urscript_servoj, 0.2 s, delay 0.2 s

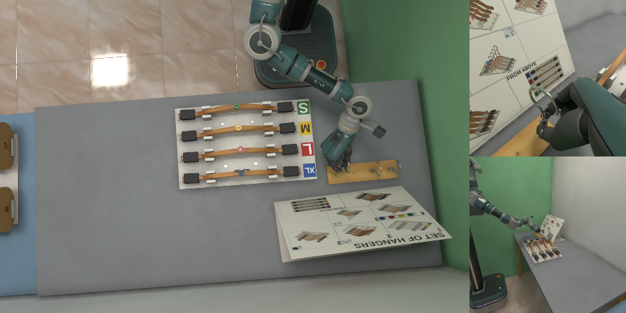R joints 52 16 -77 75 4 -77 139, 675 -17 863, 50 28 -82, 50 -87 1, 0, tips 15 36 124, 17 57 125, 7 45 63, -10 41 57, -22 41 51. Torso joints 768. Base. Camera 782 -352 2119, -13 1 -99, 9 100 -1
servoj([0.9125, 0.2841, -1.3380, 1.3118, 0.0750, -1.3511, 2.4240])
rq_move(254)
set_thumb([0.015, 0.036, 0.124])
set_index([0.017, 0.057, 0.125])
set_middle([0.007, 0.045, 0.063])
set_ring([-0.010, 0.041, 0.057])
set_little([-0.022, 0.041, 0.051])
set_torso([0.768])
set_base([0.000, 0.000, 0.0000])

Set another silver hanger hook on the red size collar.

servoj([0.8873, 0.5726, -1.2975, 1.5923, 0.1296, -1.3680, 2.4036])
set_thumb([0.017, 0.049, 0.120])
set_index([0.019, 0.043, 0.120])
set_middle([0.007, 0.045, 0.062])
set_ring([-0.010, 0.042, 0.057])
set_little([-0.022, 0.042, 0.050])
